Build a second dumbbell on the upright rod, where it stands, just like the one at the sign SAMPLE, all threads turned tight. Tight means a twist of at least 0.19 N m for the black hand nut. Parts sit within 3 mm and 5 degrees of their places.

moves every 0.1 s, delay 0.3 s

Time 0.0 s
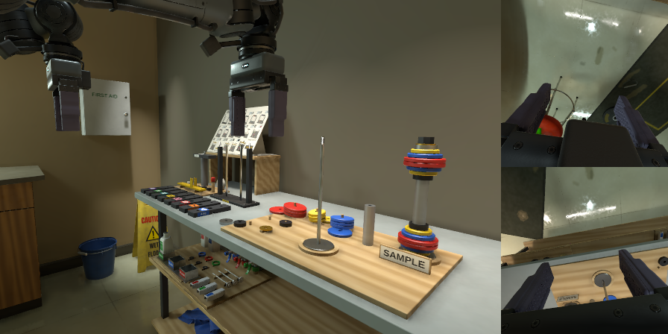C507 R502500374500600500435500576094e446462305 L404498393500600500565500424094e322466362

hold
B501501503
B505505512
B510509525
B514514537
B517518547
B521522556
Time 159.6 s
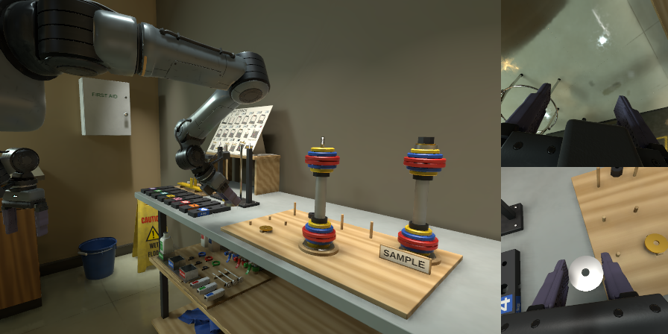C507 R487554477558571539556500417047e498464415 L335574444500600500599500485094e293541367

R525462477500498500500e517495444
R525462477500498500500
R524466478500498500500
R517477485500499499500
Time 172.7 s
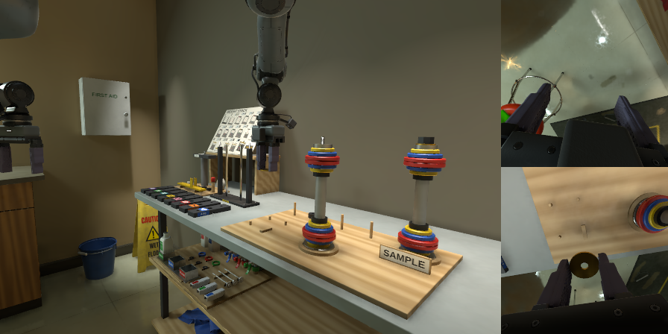C507 R512525455500600500565500424040e508427388 L335527444500600500599500485094e293498367

hold
hold
hold
hold
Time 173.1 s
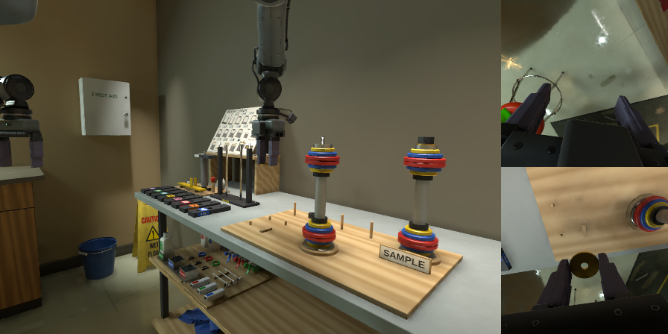C507 R512522455500600500565500424040e508422389 L335524444500600500599500485094e293491367

R502488498
R506475494
R515467487
R522465480
R527467475
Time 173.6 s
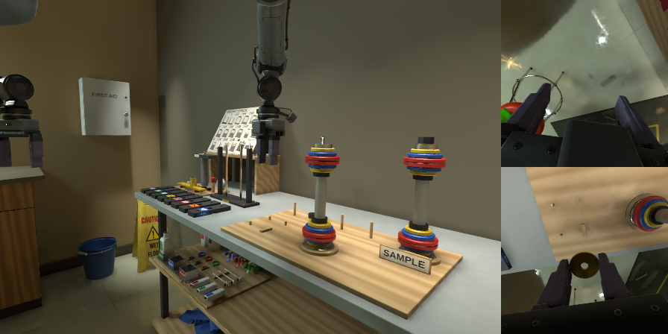C507 R512520455500600500565500424040e508421388 L335524444500600500599500485094e293491367

R530470472
R532475470
R535480469
R536489468
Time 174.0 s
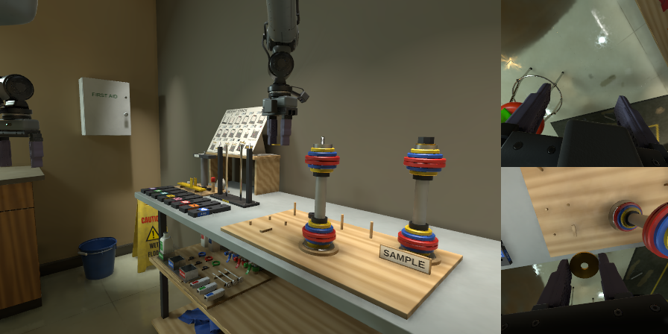C507 R521505447500600500565500424040e511415378 L335524444500600500599500485094e293491367

R536497469
R530503475
R522506483
R512505491
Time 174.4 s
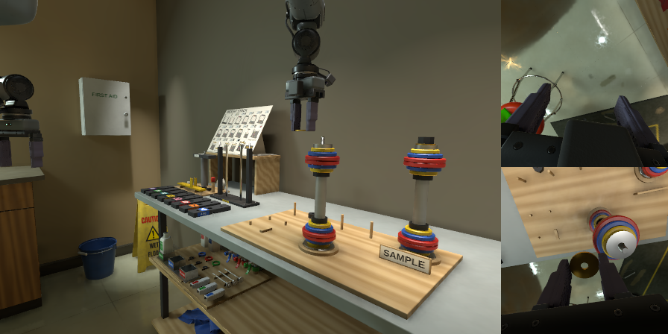C507 R536496433499600500565500424040e511412367 L335524444500600500599500485094e293491367

hold
hold
hold
R497501500
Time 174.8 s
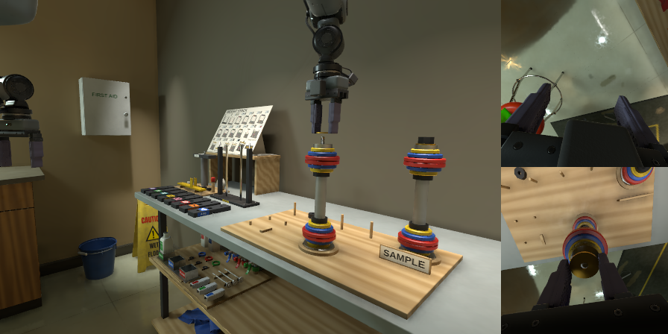C507 R546498425499600500565500424040e511411364 L335524444500600500599500485094e293491367

R495503499
R497506499
R500508499
R500508500
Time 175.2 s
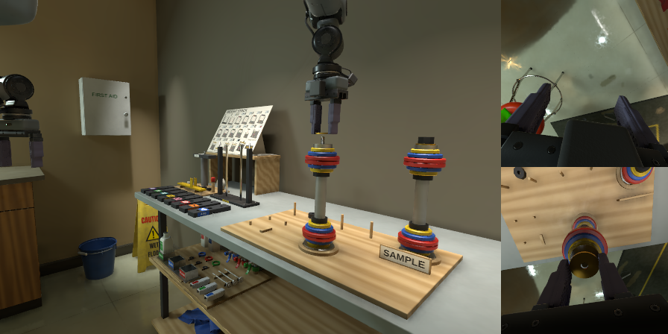C507 R546498424500600500565500424040e511411364 L335524444500600500599500485094e293491367

R500508500
R500508500
R500507500500500500511
hold
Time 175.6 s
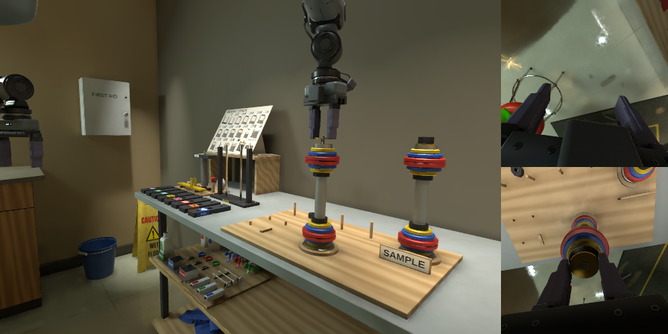C507 R545502424500600500565500424040e511412364 L335524444500600500599500485094e293491367

hold
R500500500
hold
hold
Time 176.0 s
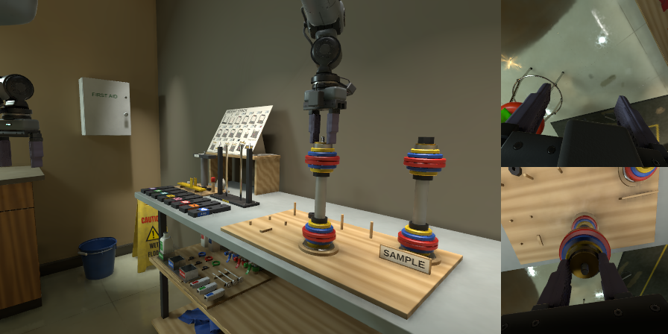C507 R545504424500600500565500424040e511412364 L335524444500600500599500485094e293491367

hold
hold
R508495508500500499500
R517492518501501497495
R519494531504503494500
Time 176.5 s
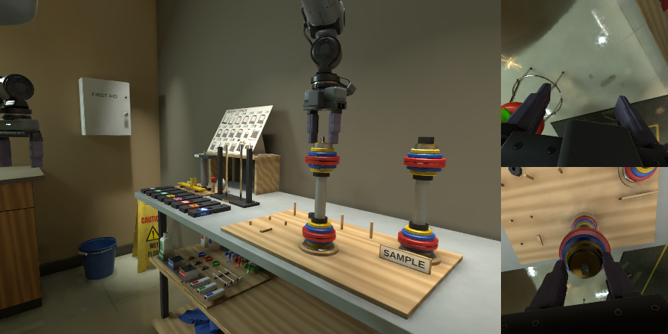C507 R545504424500600500565500424051e511412364 L335524444500600500599500485094e293491367

R518500539506505490500
R513506541507506487500
R508510539508507486500
R505512536508507486500
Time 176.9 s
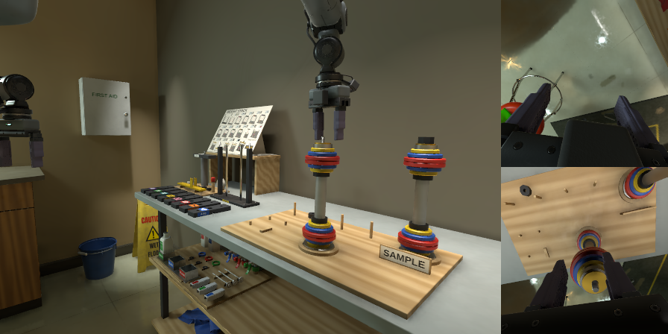C507 R552502434506600504563499422051e511414370 L335524444500600500599500485094e293491367

R504512534508507487500e499504511
R503512533508507487500e498505513
R503512533508506486500e497509516
R502514533508506486500e496511519
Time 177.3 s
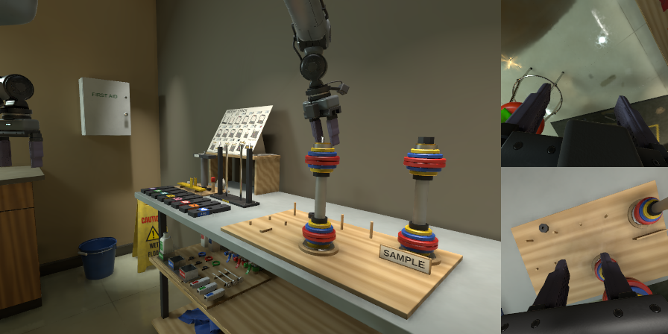C507 R556507453529595514552496415046e510417378 L335524444500600500599500485094e293491367

R503513534508507487500
R504513537508507487500
R504516539508506486500
R503518541507505488500
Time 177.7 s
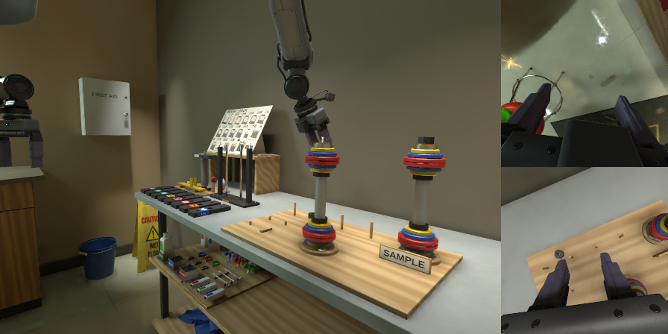C507 R557512466547586520544497410046e509420384 L335524444500600500599500485094e293491367

R503517541506505490500
R503514535
R502511524501501498500
R502506512500500499500
